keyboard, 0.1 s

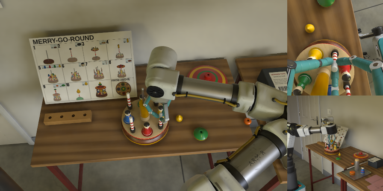R 27 835 498, 0 100 1, -67 0 -75, 7, tips 0 -11 198, 7 5 198, -9 5 198. Base. Camera 979, -4 81 58, 100 4 0

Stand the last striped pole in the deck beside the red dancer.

> z4 thumb 0 -2 1 index 3 2 1 middle -4 2 1
